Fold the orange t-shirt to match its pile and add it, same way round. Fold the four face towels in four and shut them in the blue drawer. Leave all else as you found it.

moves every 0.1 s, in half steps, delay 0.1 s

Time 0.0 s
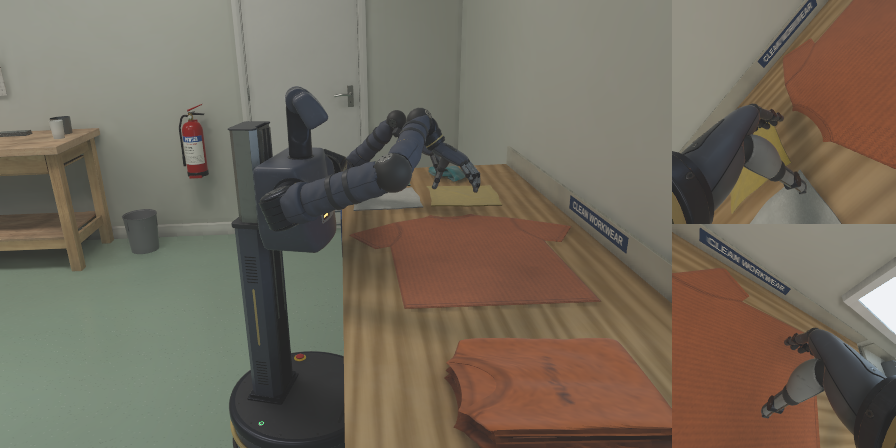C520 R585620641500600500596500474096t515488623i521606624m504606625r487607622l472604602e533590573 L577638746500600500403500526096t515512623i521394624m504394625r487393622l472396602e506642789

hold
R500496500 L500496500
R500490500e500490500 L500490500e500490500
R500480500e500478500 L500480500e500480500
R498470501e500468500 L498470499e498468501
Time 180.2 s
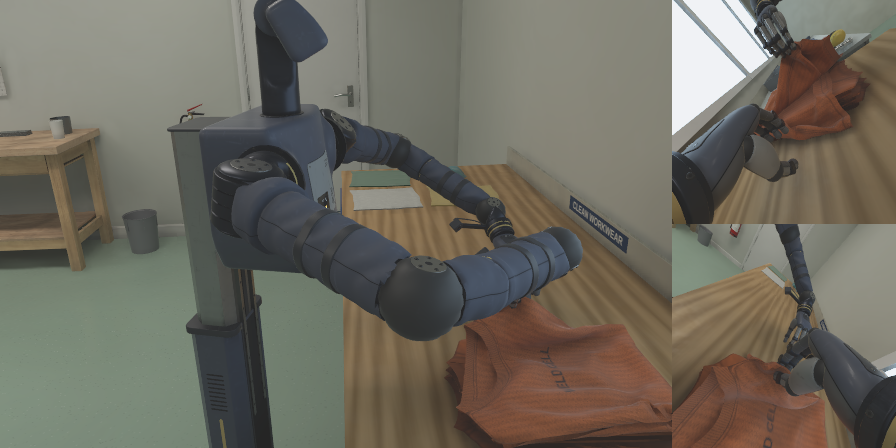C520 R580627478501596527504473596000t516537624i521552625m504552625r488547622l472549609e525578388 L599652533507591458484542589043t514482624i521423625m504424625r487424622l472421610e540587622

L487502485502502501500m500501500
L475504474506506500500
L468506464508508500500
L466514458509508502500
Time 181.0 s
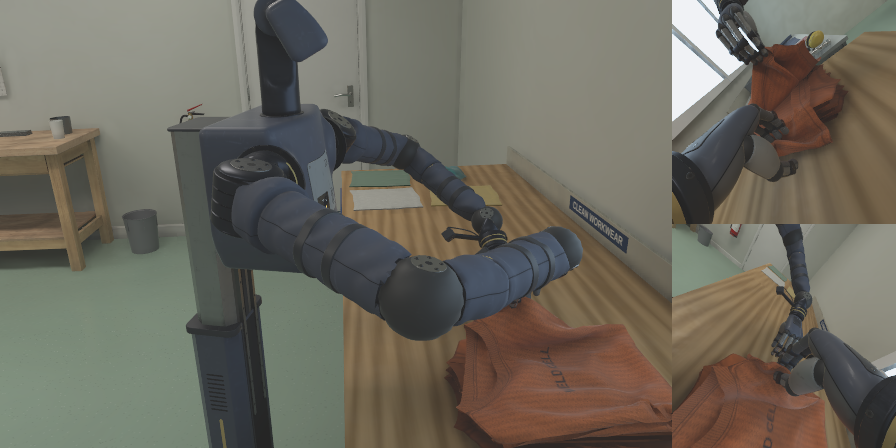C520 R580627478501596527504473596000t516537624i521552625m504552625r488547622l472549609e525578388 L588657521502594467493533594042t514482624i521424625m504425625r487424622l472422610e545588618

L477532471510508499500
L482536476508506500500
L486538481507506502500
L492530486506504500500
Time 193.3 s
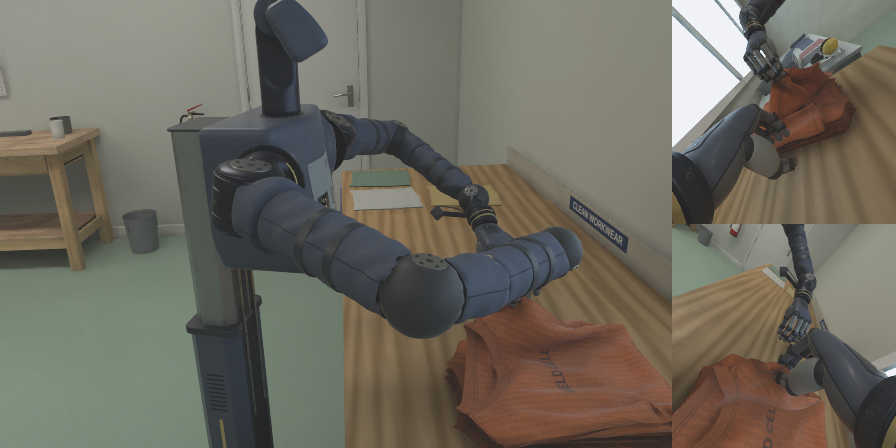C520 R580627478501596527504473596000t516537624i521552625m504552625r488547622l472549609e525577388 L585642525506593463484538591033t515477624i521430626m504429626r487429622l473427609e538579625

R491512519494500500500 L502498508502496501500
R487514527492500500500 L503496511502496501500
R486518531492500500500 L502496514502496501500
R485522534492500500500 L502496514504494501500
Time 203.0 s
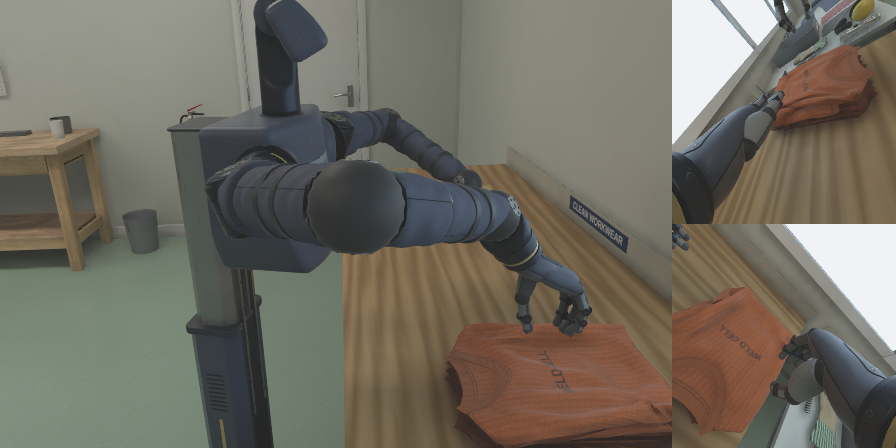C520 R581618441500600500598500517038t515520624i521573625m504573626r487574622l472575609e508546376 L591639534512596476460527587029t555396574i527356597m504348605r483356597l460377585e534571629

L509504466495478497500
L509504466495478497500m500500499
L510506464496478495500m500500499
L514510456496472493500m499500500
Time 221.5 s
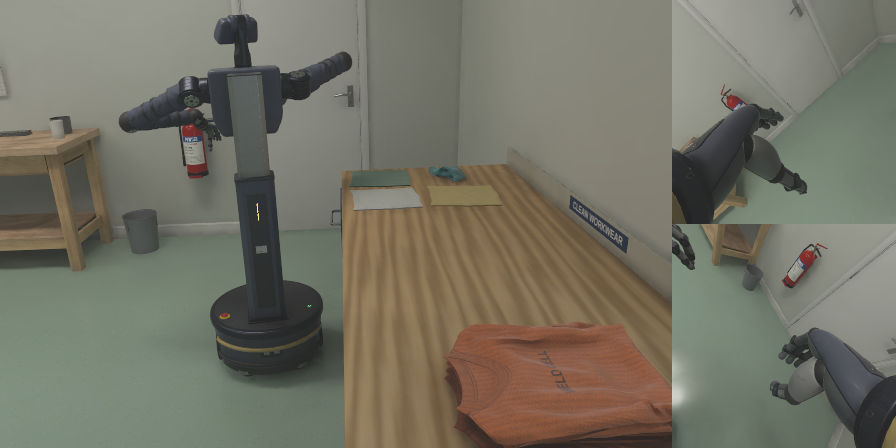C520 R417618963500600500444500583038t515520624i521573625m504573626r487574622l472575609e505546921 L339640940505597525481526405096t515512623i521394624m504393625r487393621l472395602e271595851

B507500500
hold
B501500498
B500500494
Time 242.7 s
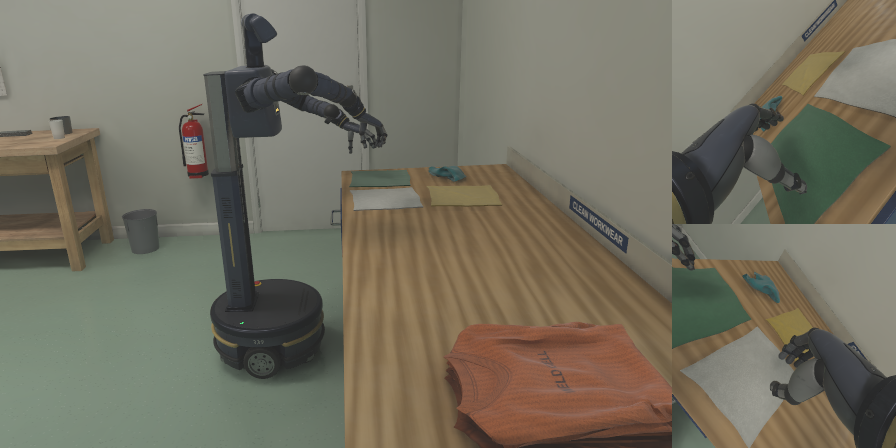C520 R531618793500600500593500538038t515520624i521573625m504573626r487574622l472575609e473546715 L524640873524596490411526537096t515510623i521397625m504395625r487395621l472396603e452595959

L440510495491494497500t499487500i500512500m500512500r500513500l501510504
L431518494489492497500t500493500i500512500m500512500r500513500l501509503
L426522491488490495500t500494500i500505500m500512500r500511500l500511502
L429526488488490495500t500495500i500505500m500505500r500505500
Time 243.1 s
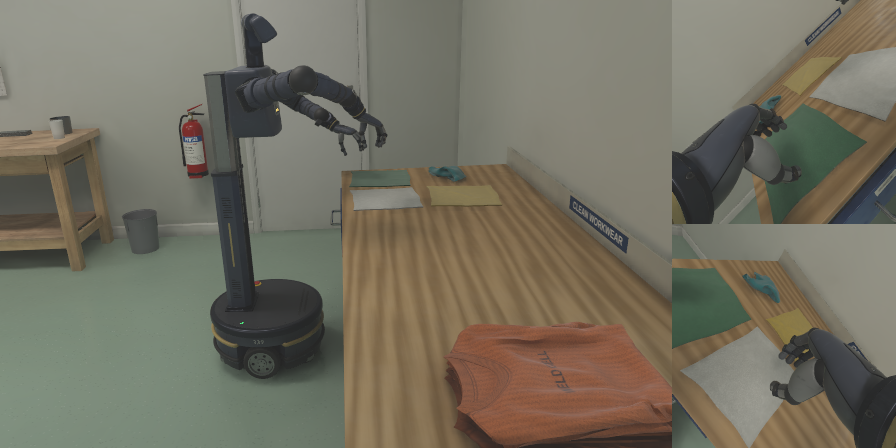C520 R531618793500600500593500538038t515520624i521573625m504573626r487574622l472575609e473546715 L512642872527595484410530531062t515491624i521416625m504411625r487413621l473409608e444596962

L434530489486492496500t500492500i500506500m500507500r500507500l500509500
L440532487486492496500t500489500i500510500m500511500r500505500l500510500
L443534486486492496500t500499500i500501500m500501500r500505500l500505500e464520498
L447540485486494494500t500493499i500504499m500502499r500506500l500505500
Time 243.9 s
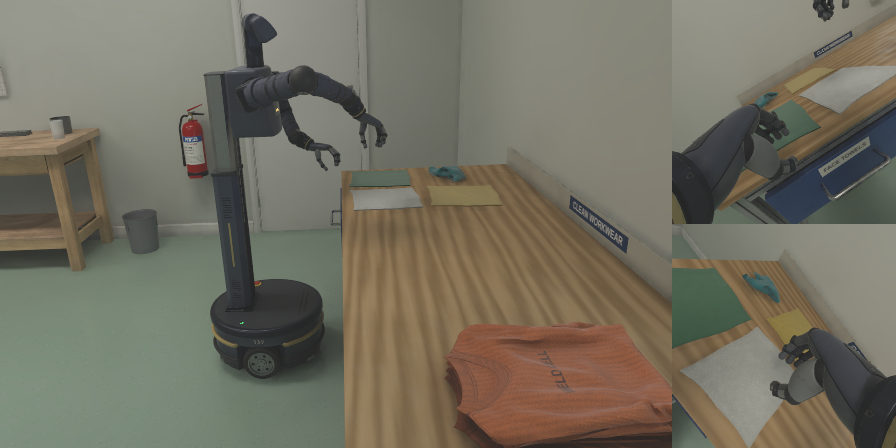C520 R531618793500600500593500538038t515520624i521573625m504573626r487574622l472575609e473546715 L486658865538587469411543514036t515478624i521428625m504427625r487428621l472426609e426606960

L460568479487498491500t501489498i500505499m500502499
L468570478487498491500t499500500i501500500m500501500e473544466
L477572478487498491500t500502500i500499500m499500500r500501500l500501500e483544463
L487570477488498493500m500501501e488544460
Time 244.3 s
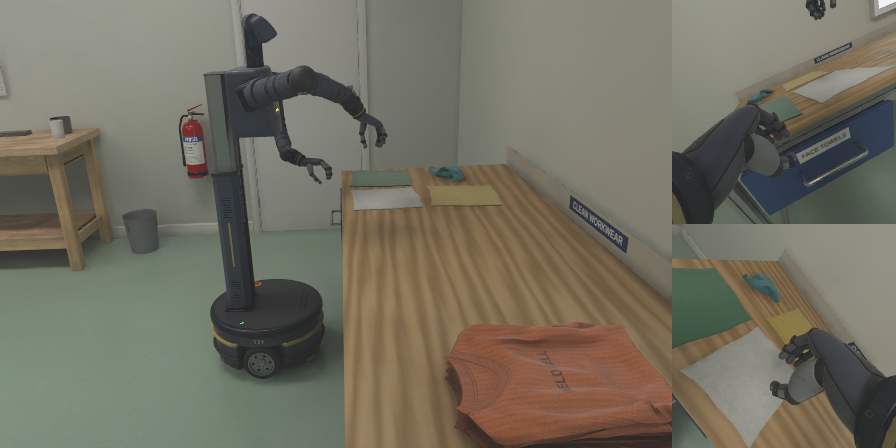C520 R531618793500600500593500538038t515520624i521573625m504573626r487574622l472575609e473546715 L478673860543581461414550509027t516472623i521432625m504428625r487428621l472426609e417615953

L493568477489498493500e494544458
L504568478491498492500
L508568477494498493500
L510564478496498495500
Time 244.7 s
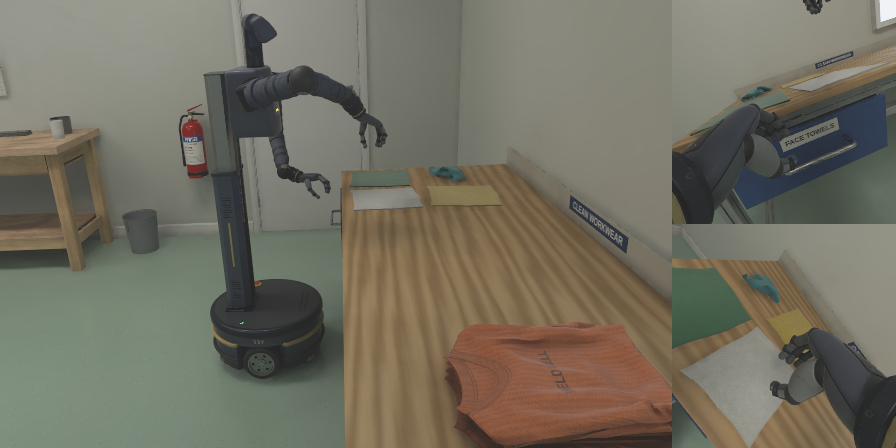C520 R531618793500600500593500538038t515520624i521573625m504573626r487574622l472575609e473546715 L476688855549575455417556503032t515476624i521429625m504429626r487429621l472427609e416625944

L513556481497500497500
L512542486497500497500
L510526491
L503512497
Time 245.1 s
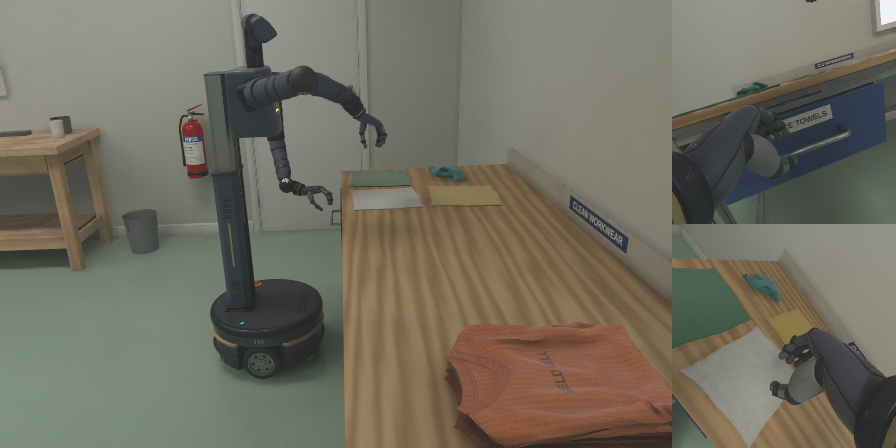C520 R531618793500600500593500538038t515520624i521573625m504573626r487574622l472575609e473546715 L479700851552572453419559501032t515477624i521429625m504429626r487429621l472427609e418632935

L500502500500500500500
L500500500
hold
hold
L503502497
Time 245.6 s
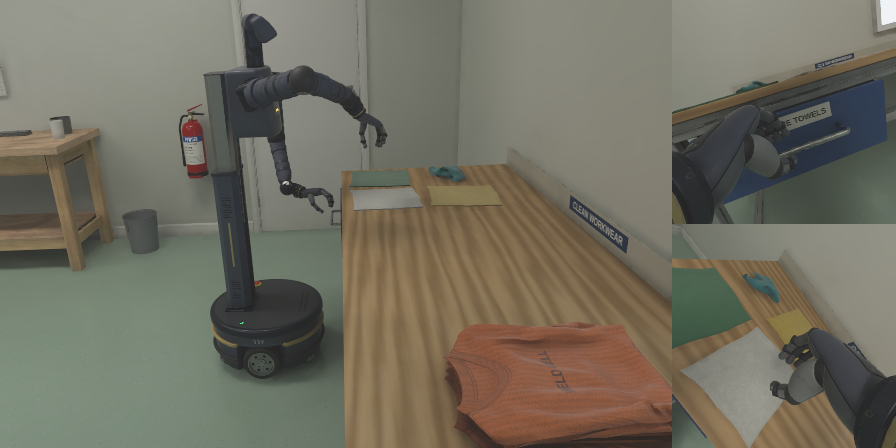C520 R531618793500600500593500538038t515520624i521573625m504573626r487574622l472575609e473546715 L480702850552571453419559500032t515477624i521429625m504429626r487429621l472427609e419633933

L505508496
L510514491
L515518487
L518522484
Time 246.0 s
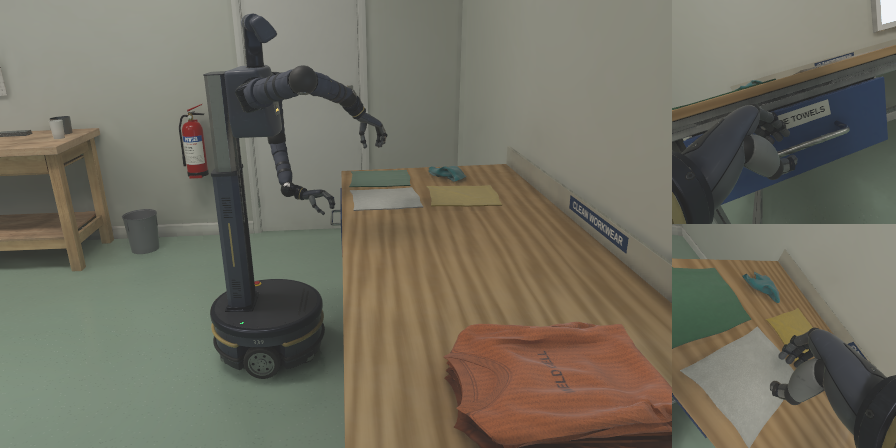C520 R531618793500600500593500538038t515520624i521573625m504573626r487574622l472575609e473546715 L481704849552571453419559500032t515477624i521429625m504429626r487429621l472427609e419634932

L518524482
L518524484
L515520487
L512514490
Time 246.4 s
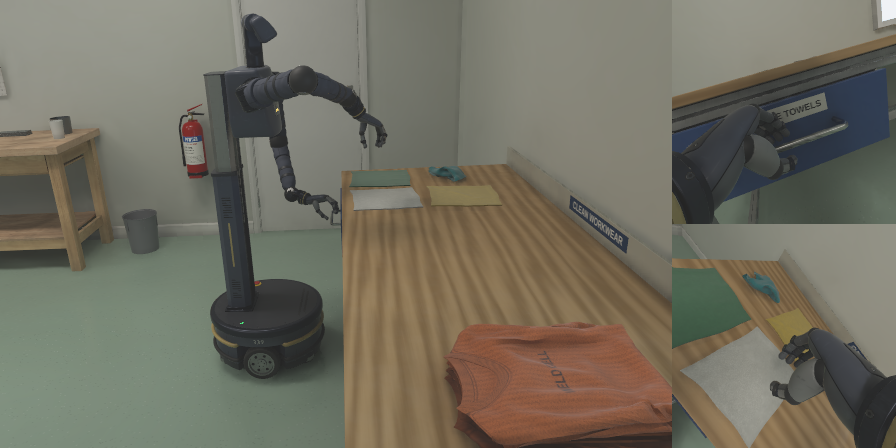C520 R531618793500600500593500538038t515520624i521573625m504573626r487574622l472575609e473546715 L486709845552571453419559500032t515477624i521429625m504429626r487429621l472427609e422638926

L507508494
L503504497
hold
L500500500
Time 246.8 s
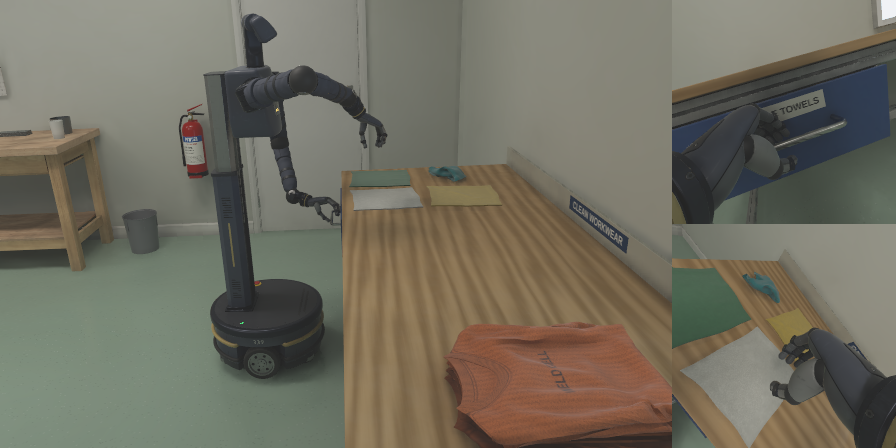C520 R531618793500600500593500538038t515520624i521573625m504573626r487574622l472575609e473546715 L487711844552571453419559500032t515477624i521429625m504429626r487429621l472427609e424639923

Lt500497500i500503500m500505499r500503500l500504500
Lt500496500i500504500m500506499r500504500l500505500
Li500504500r500504500l500505500
Lt500497500i500504500m500504500r500504500l500505500
Lt500497500i500504500m500504500r500504500l500505500
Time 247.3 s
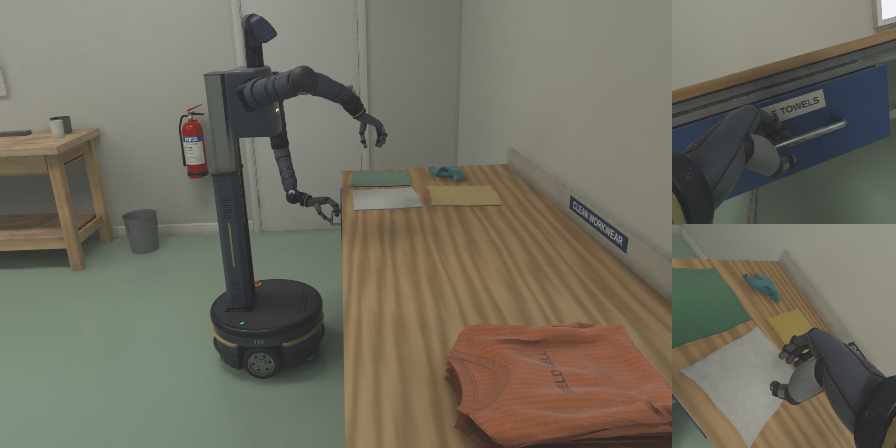C520 R531618793500600500593500538038t515520624i521573625m504573626r487574622l472575609e473546715 L487711844552571453419559500024t515473624i521433625m504435625r487433621l472431609e424639923

Li500504500m500504500r500504500l500506500
Lt500497500i500504500m500504500r500504500l500506500
Lt500497500i500504500m500504500r500504500l500506500
Lt500497500i500504500m500504500r500504500l501506500
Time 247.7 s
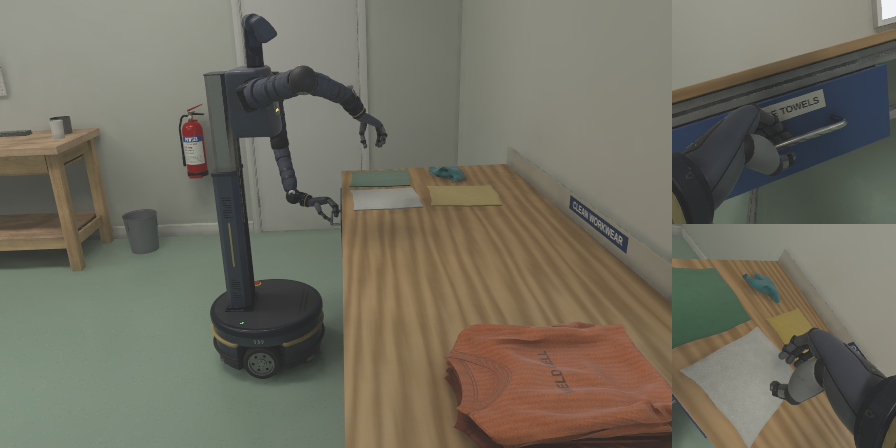C520 R531618793500600500593500538038t515520624i521573625m504573626r487574622l472575609e473546715 L487711844552571453419559500017t515470624i521438625m504439625r487438621l472438609e424639923

Lt499496500i500505500m500504500r500504500l501506500
Li500505500m500504500r500504500l501505500
Lt500496500i500499500m500504500r500504500
Lt500496500i500499499m500504500r500504500l500502500
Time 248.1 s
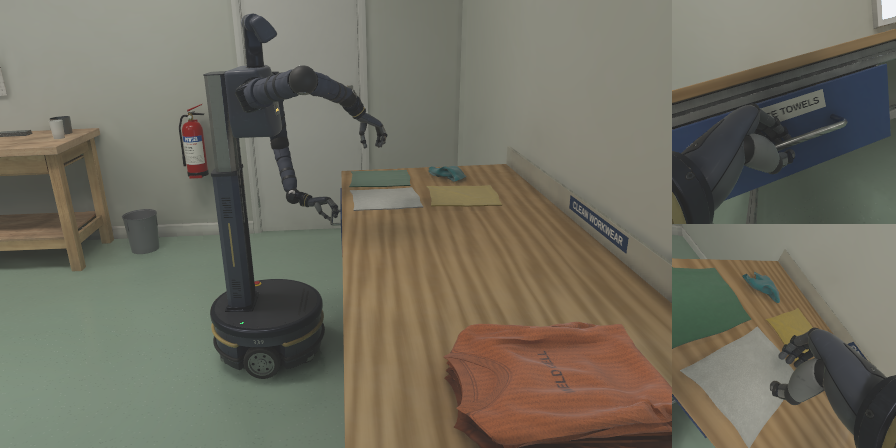C520 R531618793500600500593500538038t515520624i521573625m504573626r487574622l472575609e473546715 L487711844552571453419559500009t515466624i521441626m504444625r487443621l473445609e424639923

Lt500496500m500504500r500504500
Lt500496500r500504500
Lt500496500m500502500
Lt500497500i500499500
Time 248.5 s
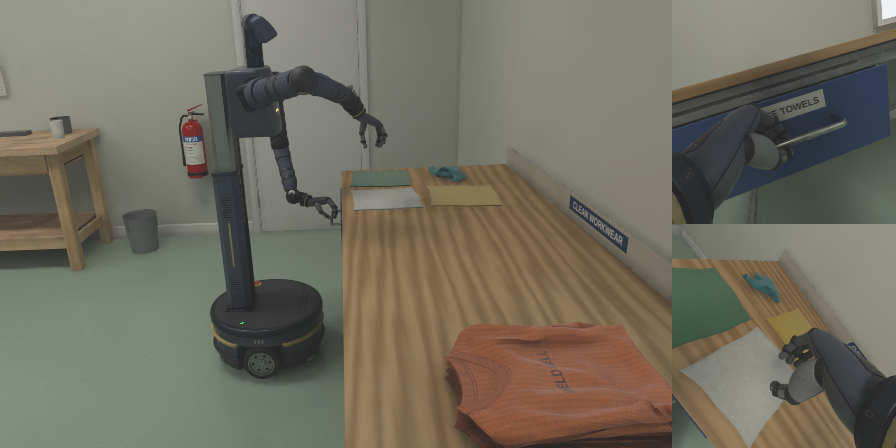C520 R531618793500600500593500538038t515520624i521573625m504573626r487574622l472575609e473546715 L487711844552571453419559500003t515462624i521440625m504449625r487447621l473447610e424639923

Lt501494498i500503499m500501499
Lt501489495i500506498m500503498
Lt502487494i500507498
Lt502485494i500508497m500504498
Ll500501499
Lt502485494
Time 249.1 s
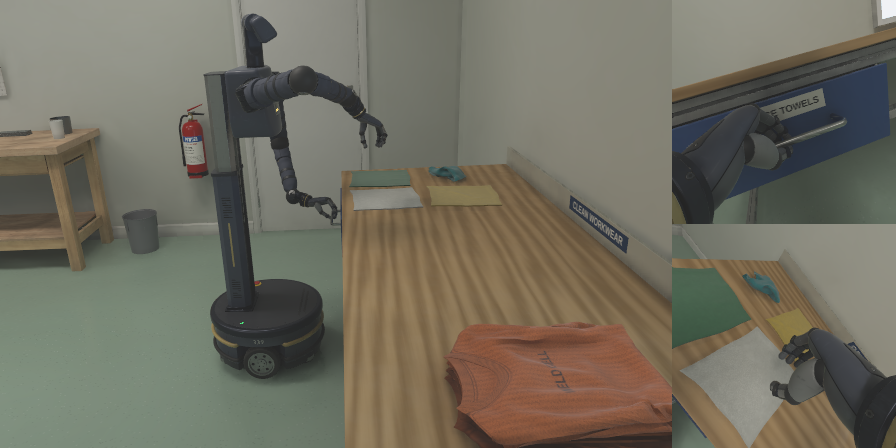C520 R531618793500600500593500538038t515520624i521573625m504573626r487574622l472575609e473546715 L487711844552572453419559500000t515459623i521441624m504451624r487449621l473448609e424639923

Li499508498
Lt502484493
Li499508497
Lt502483493i500509497
Lt502483493
Lt502482493
L498494501i499510497m501503499
Lt502481492i499510496r500501500
L498494501t503479491i499511495m501504498
Lt503478490i499511495m500504498
Ll499500500
hold
L496494501
L494494502
L488494502
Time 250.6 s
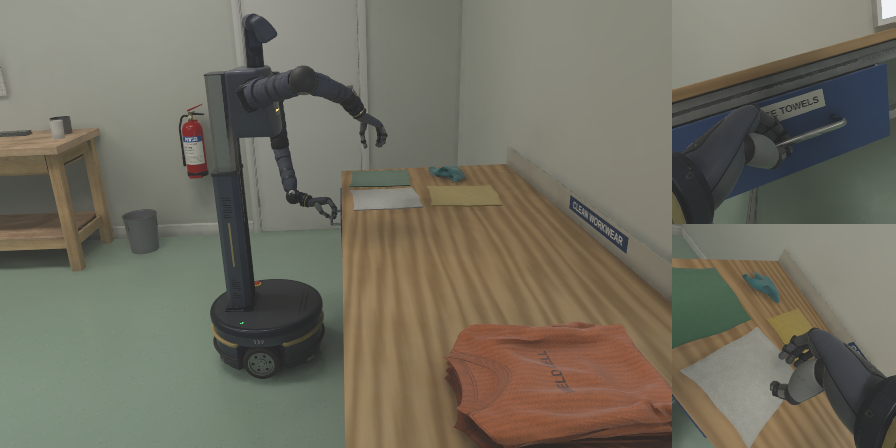C520 R532618793500600500593500538038t515520624i521573625m504573626r487574622l472575609e473546715 L487711844552572453419559500000t515459623i520442624m504451624r487450621l472448609e424639923

L482494501
L473494502
L467494502499500502500
L463494503499500504500
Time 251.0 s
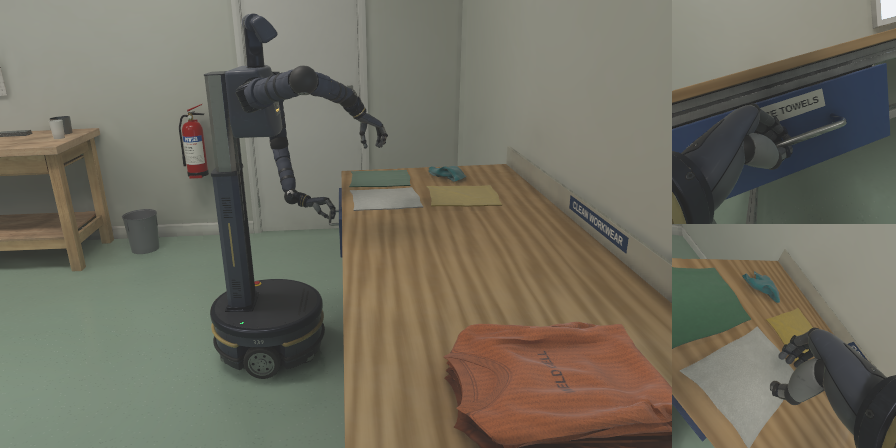C520 R532618793500600500593500538038t515520624i521573625m504573626r487574622l472575609e473546715 L484711844552572453419559500000t514459623i520442625m504451624r487450621l472448609e422639923

L463494501500500506500
L463494501500500508500
L463494503500500508500
L463494503499500511500
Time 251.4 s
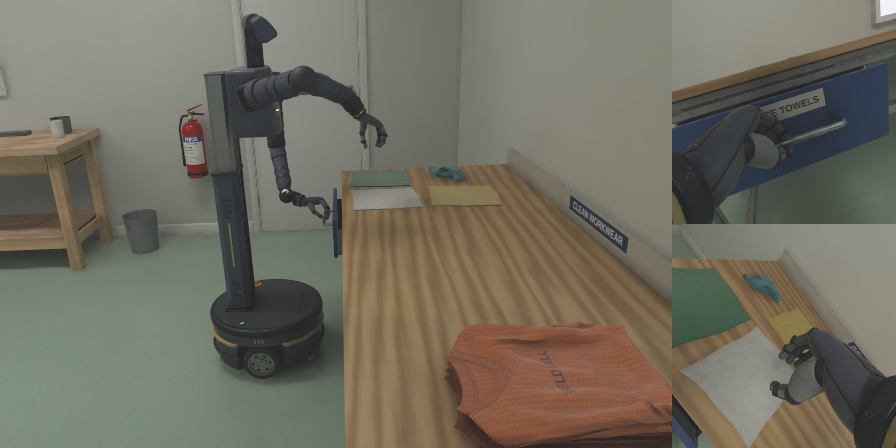C520 R532618793500600500593500538038t515520624i521573625m504573626r487574622l472575609e473546715 L478711844549574453417555500000t514459623i520442625m504451624r487450621l472448609e419638925

L463494503499500511500
L461494503500500508500
L461494503500500508500
L463494503499500511500
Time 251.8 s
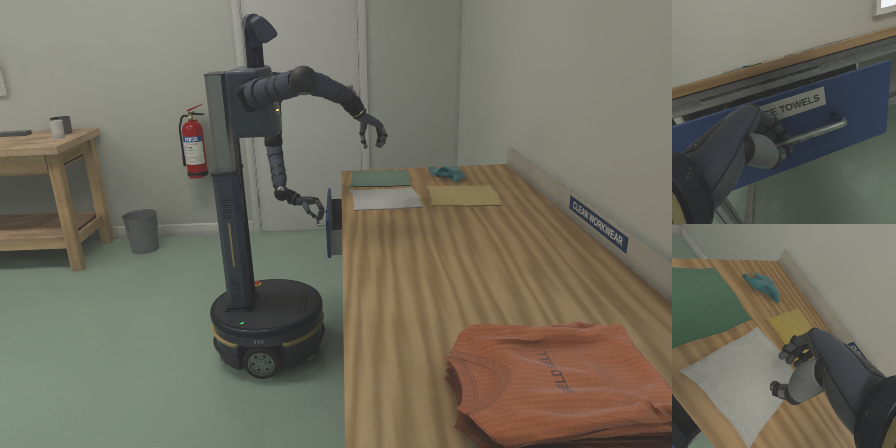C520 R532618793500600500593500538038t515520624i521573625m504573626r487574622l472575609e473546715 L470711844544577453413549500000t514459623i520442624m504451624r487450621l472448609e415637927

L463494503499500511500
L463494503498502509500
L461496503498502509500
L461496503501500510500
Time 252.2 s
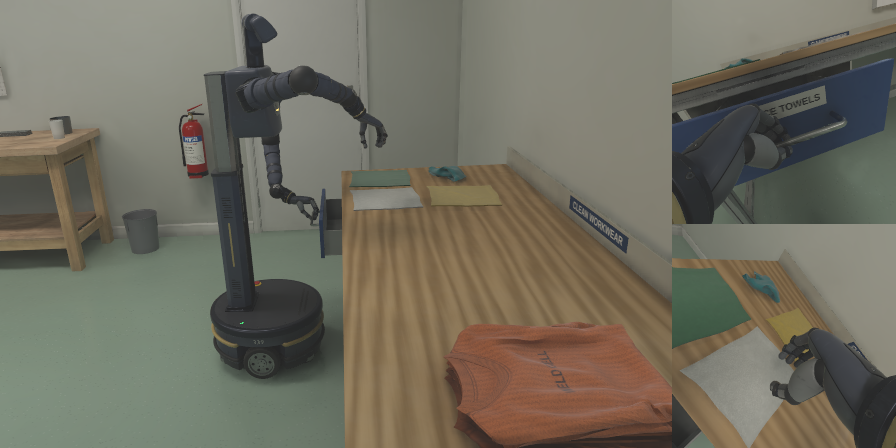C520 R532618793500600500593500538038t515520624i521573625m504573626r487574622l472575609e473546715 L464711844538580453410543500000t514459623i520442624m504451624r487450621l473448609e412635929

L461494503501500510500
L461494503499500511500t505479491i500512496l497500500
L463496503498500509500
L461496503499500511500
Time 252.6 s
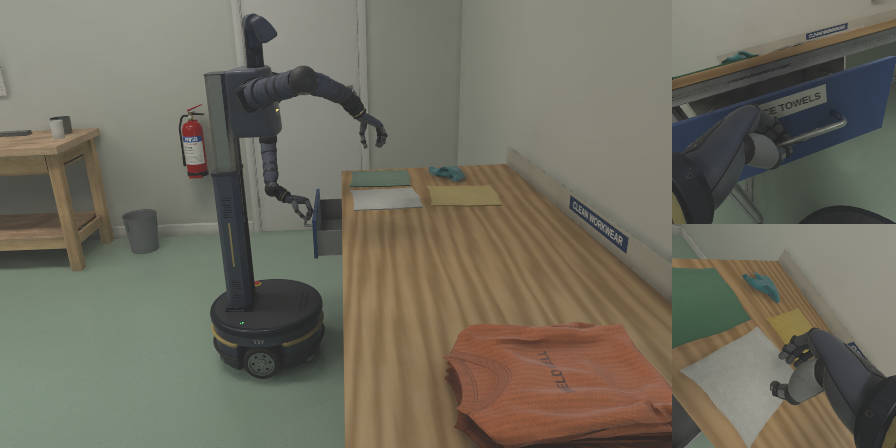C520 R532618793500600500593500538038t515520624i521573625m504573626r487574622l472575609e473546715 L457711844533582454407537500000t514459623i520442624m504451624r487450621l473448609e408634930

L461496503499502511500
L461496503499502511500
L462496505499500511500
L462496505497500511500l495500501
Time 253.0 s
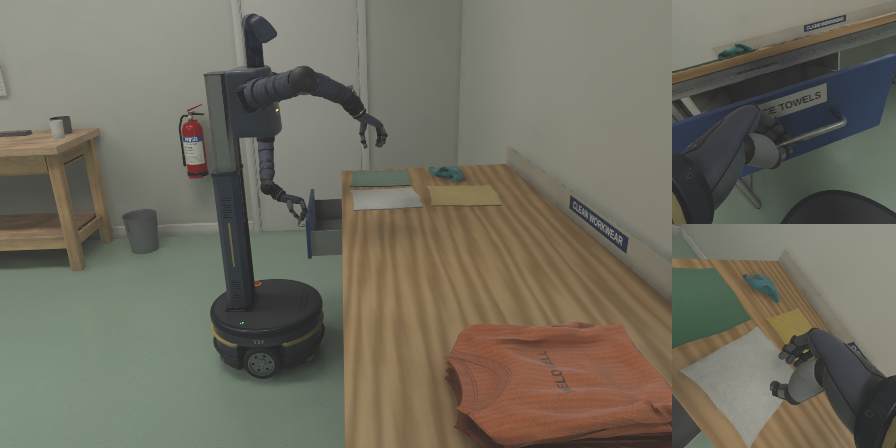C520 R532618793500600500593500538038t515520624i521573625m504573626r487574622l472575609e473546715 L450711844528584454405531500000t514459624i520442625m504451624r487450621l474448609e405633931

L461496503497500511500
L461496503497500511500
L462496505497500511500t506478490l493500500
L462496505497500511500
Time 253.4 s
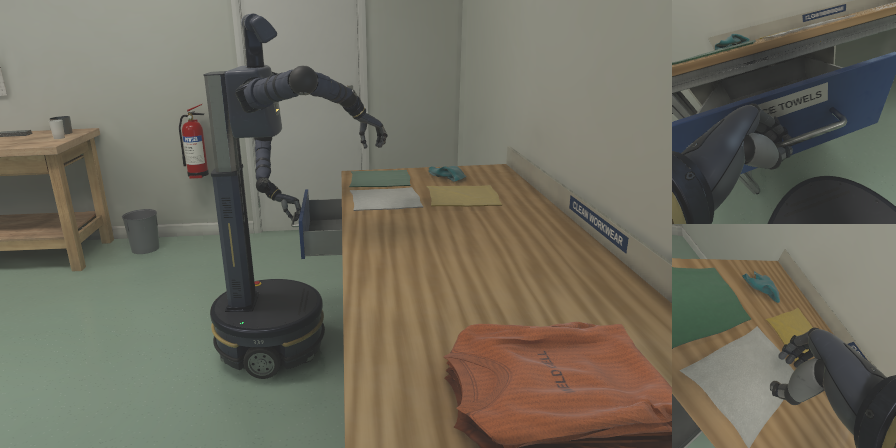C520 R532618793500600500593500538038t515520624i521573625m504573626r487574622l472575609e473546715 L443711844522586454403525500000t514459624i520442625m504451624r487450621l474447609e402631932

L460496506497500511500e495490512
L462496505497500511500l491499500
L462496505497500511500
L462496505495500512500
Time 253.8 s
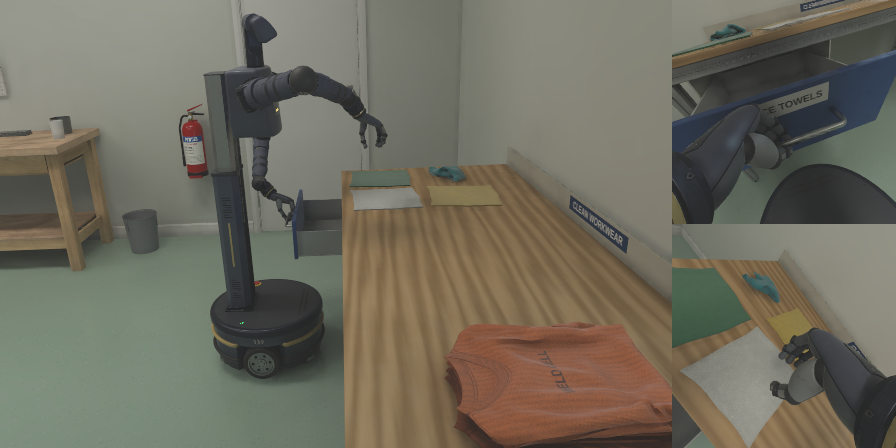C520 R531618793500600500593500538038t515520624i521573625m504573626r487574622l472575609e473546715 L436711843516588455402518501000t514459624i520442625m504451624r487450621l475447609e401630933

L460498506495500512500t507478490l489499501
L464498507497500511500
L468498505497500509500l488498500
L476498505494498508500
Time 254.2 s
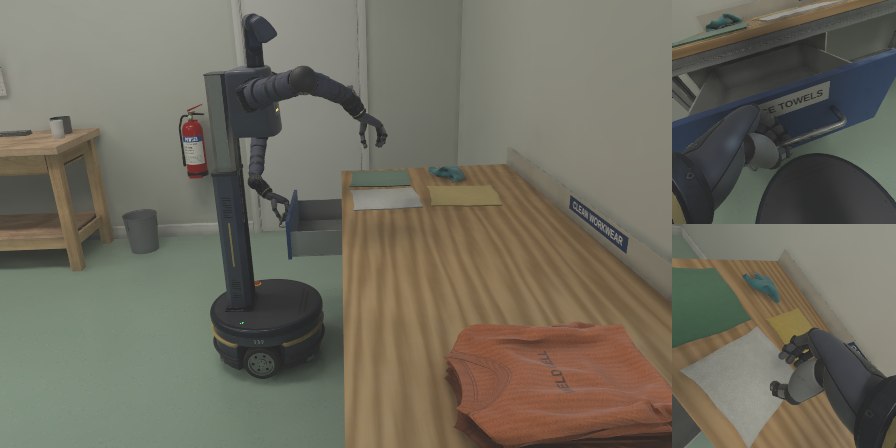C520 R531618793500600500593500538038t515520624i521573625m504573626r487574622l472575609e473546715 L429711843510589455401512501000t514459624i520442625m504451625r487450621l475446610e398629933

L481498506
Lt508478490l486498501
hold
Ll485498500
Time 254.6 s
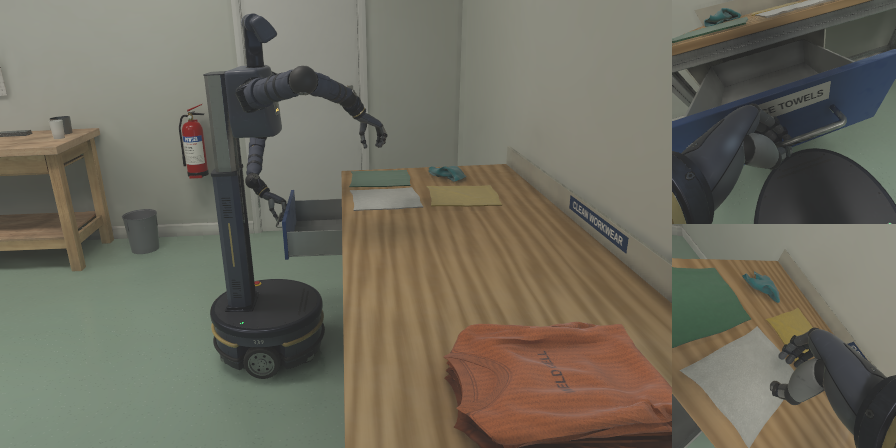C520 R531618793500600500593500538038t515520624i521573625m504573626r487574622l472575609e473546715 L426711843509589455401510500000t514459624i520441625m504450625r487450621l475446609e397628933

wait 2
L493498506494500500500t504489496i500507498m500503499l494500501
L493498506494500495500t500501500i500501500m500501500l500500501
L495498506496500493500t500502500i500499500m500499500r500498500l499498500
L495498506495500491500t500503500i500498500m500497500r500497500l501498500
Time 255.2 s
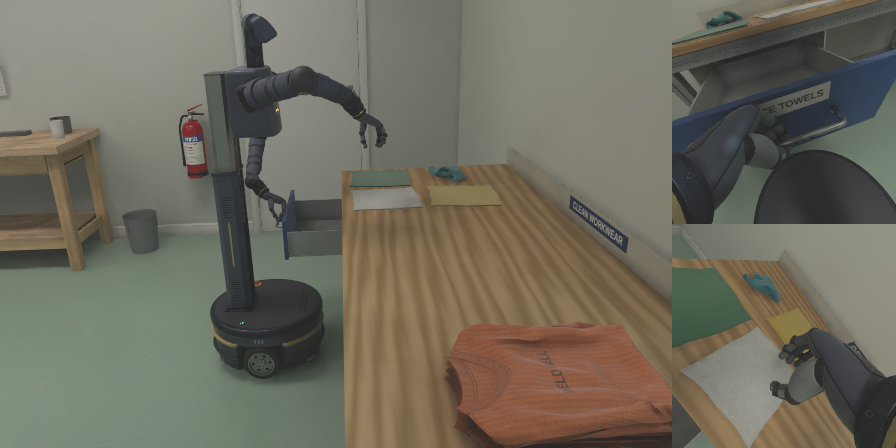C520 R531618793500600500593500538038t515520624i521573625m504573626r487574622l472575609e473546715 L426711844511588455401512500000t514460624i520440625m504450625r487450621l475445610e397628933

L495498504497502490500t500503499i500497499m500496499r500495500l499496500
L496498501499502490500t500508500i500492499m500490500r500492499l496489500
L498500501500500492500t500511500i500488499m500485499r500487500l497485499
L500500500500500492500t501509501i501491500m501484499r500488501l499489499
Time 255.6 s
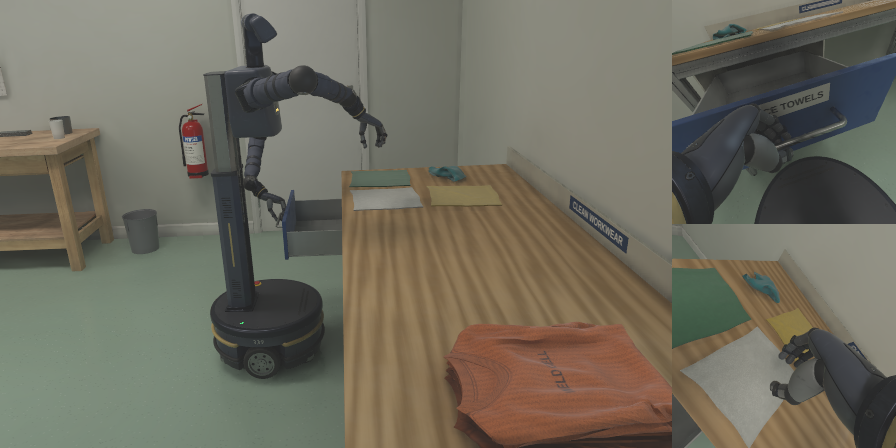C520 R531618793500600500593500538038t515520624i521573625m504573626r487574622l472575609e473546715 L426710844517587453402520501009t514465623i520436625m504444625r487445621l474440610e397629933

L502500501499500490500i501498501m501490500l500495499
L504498501499500490500t501503501i501503501m501492501r500495500l500499500
L501490504502500493500i500504500
L496478507504498499500t500501500
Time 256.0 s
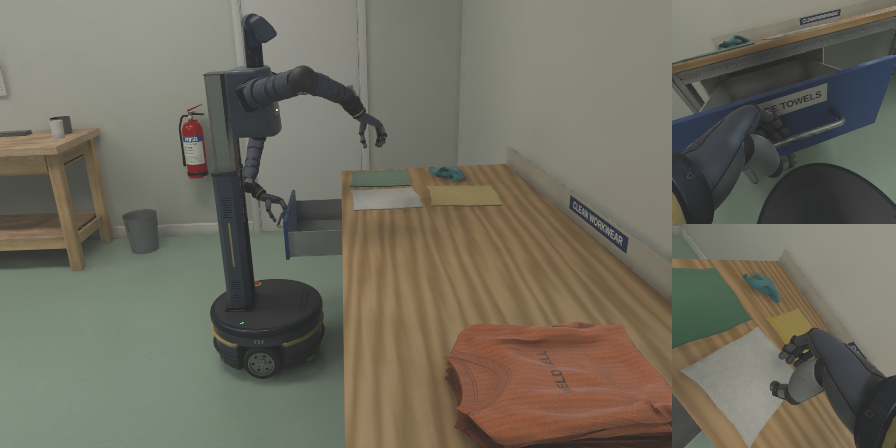C520 R531618793500600500593500538038t515520624i521573625m504573626r487574622l472575609e473546715 L426710844523585453404527500028t515474624i521429626m505431625r487433622l473429609e396629931

L492458515m499497500
L489438518505500503500t500504500i500496500m499496500r500496500l500496500
L495422518507500502500t500504500m499499500
L503414516509500502500l500497500
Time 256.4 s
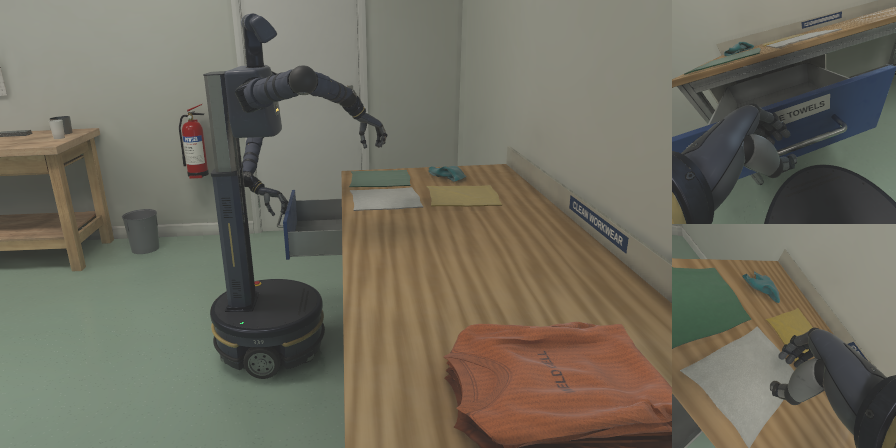C520 R531618793500600500593500538038t515520624i521573625m504573626r487574622l472575609e473546715 L424701847524586455404527500031t515475625i521431625m504427625r487430621l472428609e394625937

L512414511509502502500i500499500
L520418504508504500500m500501500e504474528
L537432497508504493500e511488516
L548448494507502489500
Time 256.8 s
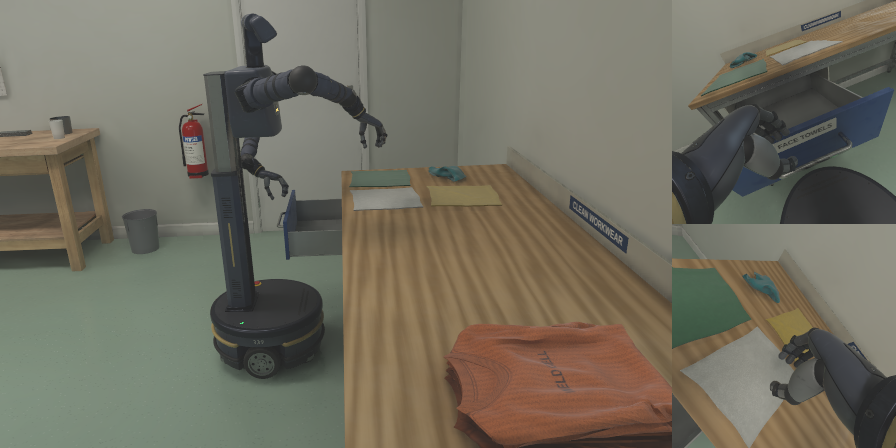C520 R531618793500600500593500538038t515520624i521573625m504573626r487574622l472575609e473546715 L426683850522589461403525503036t515478625i521428625m504427625r487427621l473425609e393617945

L534470494
L511490497501500498500
hold
hold
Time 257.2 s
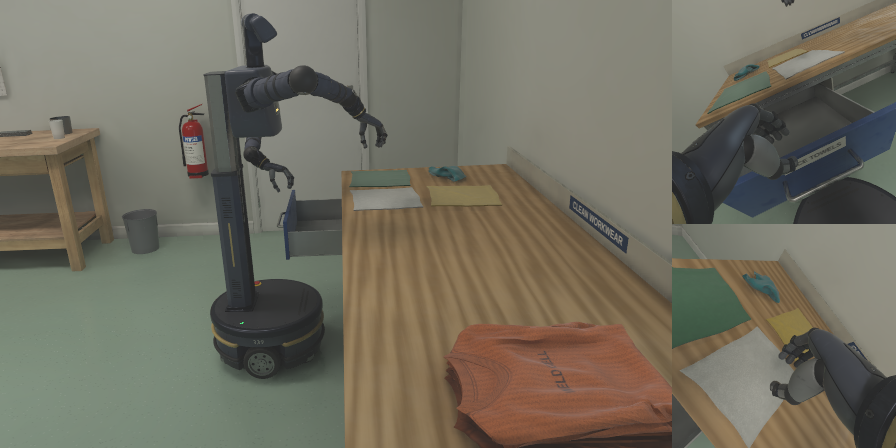C520 R531618793500600500593500538038t515520624i521573625m504573626r487574622l472575609e473546715 L433675849526590464405529505036t515478625i521428625m504427625r487427621l473425609e394617945

hold
hold
L500502500
L500504500
hold
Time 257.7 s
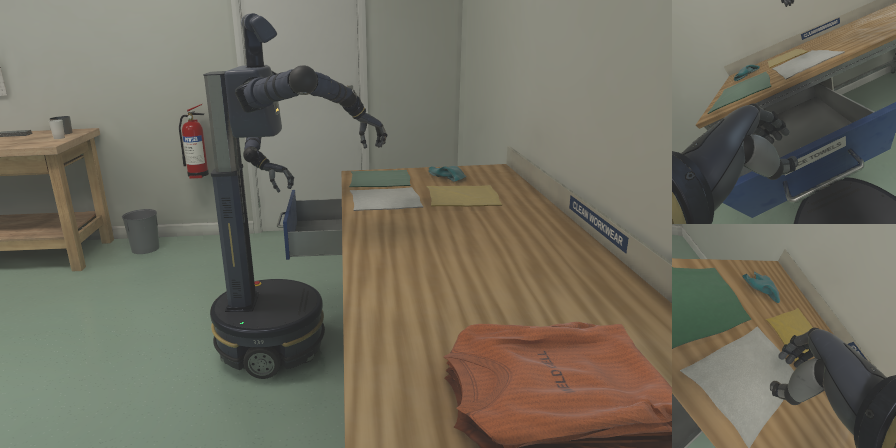C520 R531618793500600500593500538038t515520624i521573625m504573626r487574622l472575609e473546715 L433676849526590464405530505036t515478625i521428625m504427625r487427621l473425609e394617945

hold
hold
R505502494t500501500i500499500m500499500r500499500 L539484490503502495500
R509504489500502500500 L576470483505504490500
R515510481500504500500 L588470482507504489500
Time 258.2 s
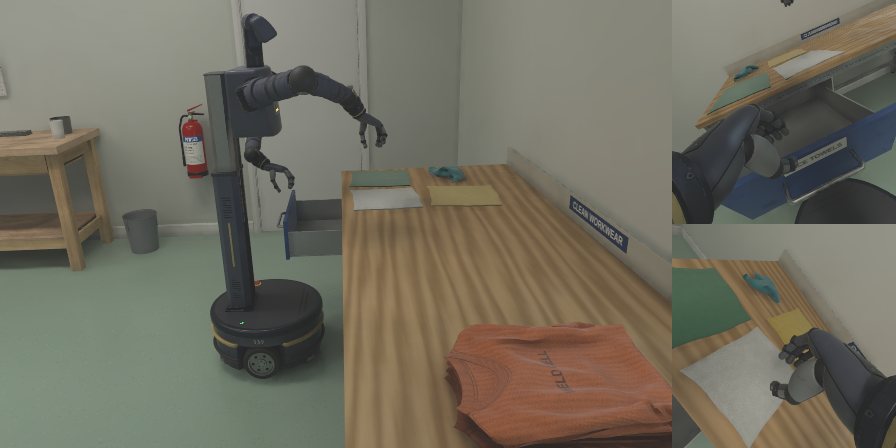C520 R532618793500600500593500538038t515521624i521573625m504573626r487574622l472575609e473546715 L436675848527589465405531506036t515478625i521428625m504428625r487427621l473425609e395618945

R521514473499504498500 L585474483507502489500
R526516467501506498500 L585478483507500488500e533534479
R528518467501506498500 L584482481507500488500e539536476
R529522466499506498500 L584484481509502487500e540534473
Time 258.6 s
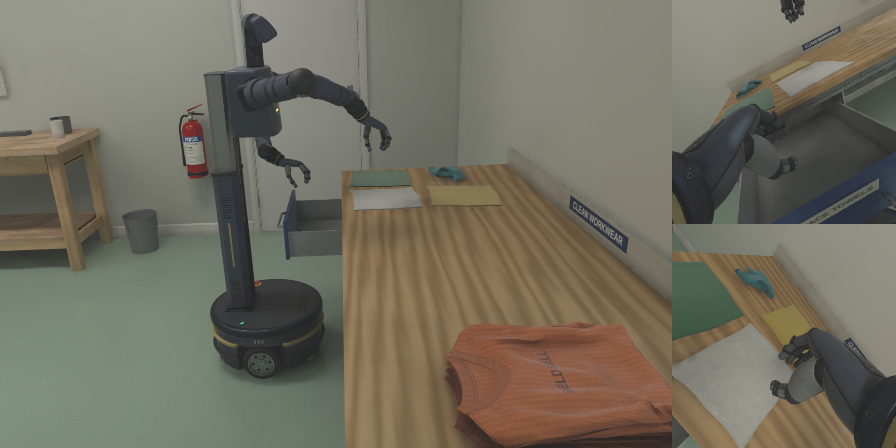C520 R536621788501600501594499534036t515521624i521572625m504572625r487573622l472575609e471548713 L456669845534589469408539510036t515478625i521428625m504428625r487427621l473425609e401624941

R530522468499506498500 L585486483507502488500e542532473
R528524469501506498500 L585484483507500494500e547532469
R526524469501506498500 L584482481509498502500e554532465
R527524471499506498500 L586480480509498503500e561532459
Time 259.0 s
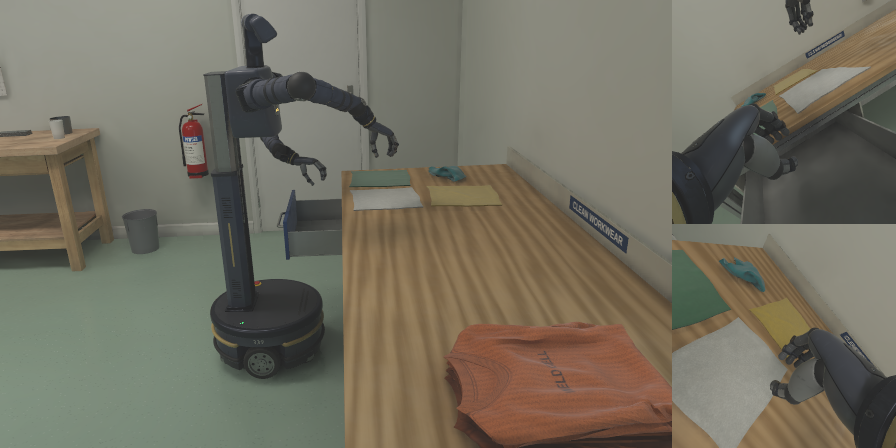C520 R543626781502600501595498530036t515521624i521572625m504572625r487573622l472575609e471551713 L475666841540588474411545513036t515478625i521428625m504428625r487427621l473425609e411631935

R527526473499506498500 L586482480509498503500e565530459
R527528477501506498500 L585482478509498503500e568526456
R527526479501506498500 L585484478509498503500e572520455
R525526480499508498500 L585486478509500503500
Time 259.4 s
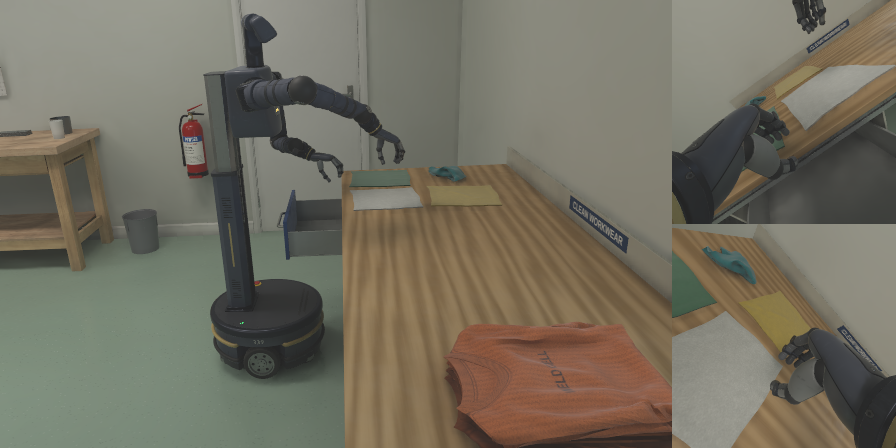C520 R549632775503600501597496526036t515521624i521572625m504572625r487573622l472575609e472554713 L494662837538590481410541515036t515478625i521428625m504428625r487427621l473425609e425638926

R526528482499508498500 L586490480510498505500
R525530486499506498500 L586492480507498510500
R526530488499504498500 L588494480506498513500e578496454
R526532488501506498500 L588496482506496513500e580490453
